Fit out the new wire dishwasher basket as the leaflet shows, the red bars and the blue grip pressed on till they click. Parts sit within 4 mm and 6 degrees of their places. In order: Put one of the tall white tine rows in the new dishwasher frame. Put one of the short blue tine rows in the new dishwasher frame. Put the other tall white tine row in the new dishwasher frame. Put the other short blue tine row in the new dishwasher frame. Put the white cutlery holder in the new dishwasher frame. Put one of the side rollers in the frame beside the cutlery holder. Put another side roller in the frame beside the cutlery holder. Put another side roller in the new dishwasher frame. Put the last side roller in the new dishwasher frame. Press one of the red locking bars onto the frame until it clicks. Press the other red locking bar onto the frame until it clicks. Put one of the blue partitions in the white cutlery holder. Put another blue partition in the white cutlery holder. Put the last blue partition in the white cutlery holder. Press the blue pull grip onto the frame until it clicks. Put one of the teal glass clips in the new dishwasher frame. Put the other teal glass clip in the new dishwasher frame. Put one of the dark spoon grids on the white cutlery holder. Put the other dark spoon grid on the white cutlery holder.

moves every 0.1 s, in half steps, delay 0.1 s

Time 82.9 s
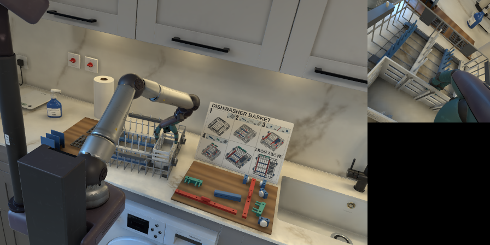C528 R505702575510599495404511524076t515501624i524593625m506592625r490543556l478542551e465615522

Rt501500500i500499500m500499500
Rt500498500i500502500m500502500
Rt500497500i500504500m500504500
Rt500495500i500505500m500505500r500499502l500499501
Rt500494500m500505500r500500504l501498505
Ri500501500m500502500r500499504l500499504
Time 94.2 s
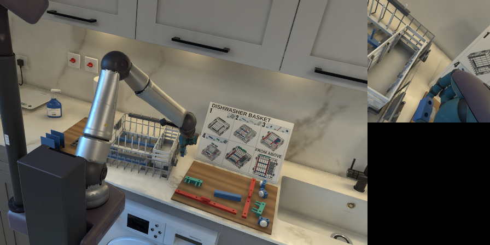C528 R521695546502600501521499598021t515522624i516572625m506545562r490542556l478541551e453588497

hold
hold
hold
hold
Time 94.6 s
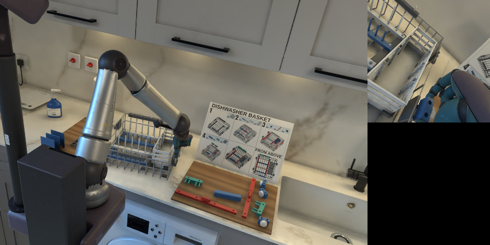C528 R518698546501600500521500598021t515522624i516572625m506545562r490542556l478541551e453589497

hold
hold
hold
R501500498
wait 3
R497502498501500498500
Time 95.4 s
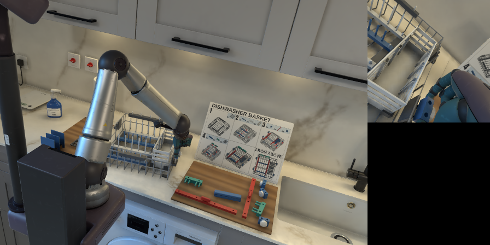C528 R518698547501600500521500598021t515522624i516572625m506545562r490542556l478541551e453589498

R494504498
R494504498
R496504499
R498510499
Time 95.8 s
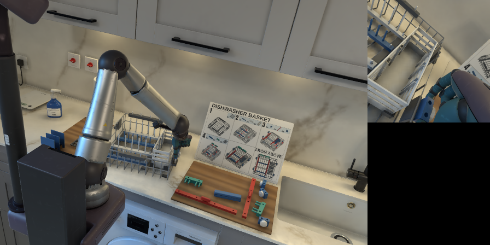C528 R517699547502600501521499598021t515522624i516572625m506545562r490542556l478541551e453589498

R500516497
hold
hold
R500502497
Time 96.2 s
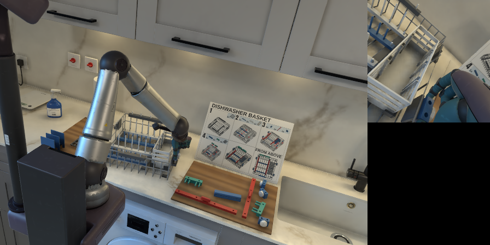C528 R517701547502600500521499598021t515522624i516572625m506545562r490542556l478541551e453589499

hold
hold
hold
R500508497
R501518498500500503500
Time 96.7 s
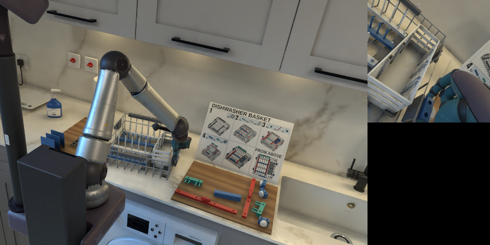C528 R517701547502600501521499598021t515522624i516572625m506545562r490542556l478541551e454590499

R501526498
R501528498499498504500
hold
R500510497
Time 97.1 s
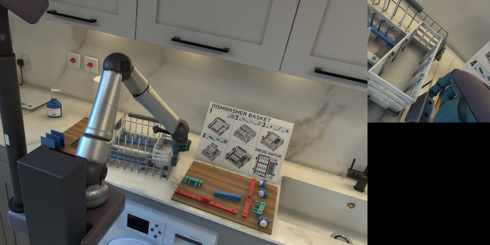C528 R517706547500600500520500598021t515522624i516572625m506545562r490542556l478541551e456592502

Re497506508
hold
hold
hold
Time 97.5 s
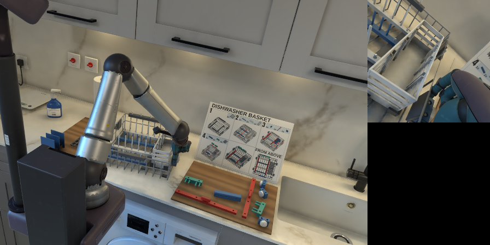C528 R517706547500600500520500598021t515522624i516572625m506545562r490542556l478541551e456592502

hold
Rt501507499i500493499
Rt499500500i500499500
Rt500498500i500502500
Rt500496500i500504500
Rt500494500i500506500m500499503r500499502l500499501
Ri500506500m500499506r501497503l501497503
Ri500503500r500499506l501498505
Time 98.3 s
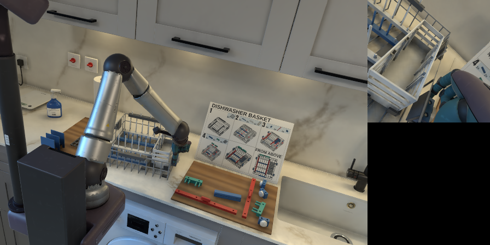C528 R517706547500600500520500598031t515516624i515578625m506544566r490541558l478540552e456592502

Rm500500506r500500504
R502486497500502500500m500500505r500499503
R505464494500504500500m500499505r500500502l500500502
R523446479501512498500r500500502
